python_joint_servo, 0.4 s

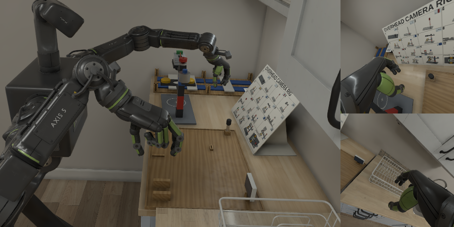R joints 118 87 -67 122 88 -96 38, 367 -383 1252, 17 -2 -99, 98 -10 17, 59, tips 15 10 124, 24 84 125, 6 84 125, -10 41 66, -21 39 60. L joints 110 41 -107 65 73 -77 65, 644 377 1112, -2 -1 -100, -76 -65 2, 38, tips 15 -21 124, 24 -73 126, 7 -73 125, -10 -41 66, -21 -39 60. Torso joints 450. Base. Camera 361 -1005 1667, 4 89 -46, 100 -2 5
right.servo_j([2.053, 1.513, -1.177, 2.126, 1.528, -1.674, 0.670])
right.gripper.move(0.059)
right.move_thumb(0.015, 0.010, 0.124)
right.move_index(0.024, 0.084, 0.125)
right.move_middle(0.006, 0.084, 0.125)
right.move_ring(-0.010, 0.041, 0.066)
right.move_little(-0.021, 0.039, 0.060)
left.servo_j([1.922, 0.715, -1.872, 1.130, 1.270, -1.351, 1.137])
left.gripper.move(0.038)
left.move_thumb(0.015, -0.021, 0.124)
left.move_index(0.024, -0.073, 0.126)
left.move_middle(0.007, -0.073, 0.125)
left.move_ring(-0.010, -0.041, 0.066)
left.move_little(-0.021, -0.039, 0.060)
torso.move(0.450)
base.move(0.000, 0.000, 0.000)

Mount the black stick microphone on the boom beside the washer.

right.servo_j([2.054, 1.514, -1.176, 2.126, 1.529, -1.674, 0.670])
right.gripper.move(0.060)
right.move_thumb(0.015, 0.009, 0.124)
left.servo_j([1.746, 0.451, -1.874, 0.858, 1.216, -1.358, 1.361])
left.gripper.move(0.037)
left.move_ring(-0.010, -0.040, 0.065)
